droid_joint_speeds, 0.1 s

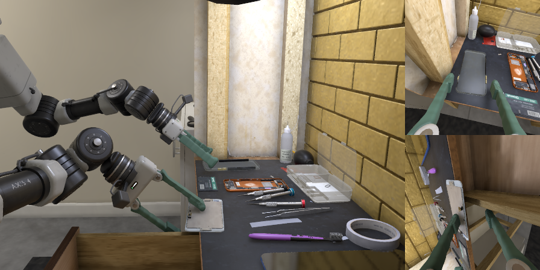R joints 74 -4 -83 79 37 -74 -48, 648 114 -15, 76 8 -64, -64 -6 -77, 66. L joints 49 38 -10 104 -36 -55 -115, 714 420 34, 76 6 -64, 8 -100 0, 94. Torso joints 345. Camera 652 -605 333, 4 97 -22, 100 -4 0

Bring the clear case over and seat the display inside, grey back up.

[0.42, 0.19, -0.88, 0.25, 0.76, 0.07, 0.27, 0.47, -0.02, 0.01, -0.07, -0.04, 0.14, 0.03, -0.08, 0.24, 0.000]
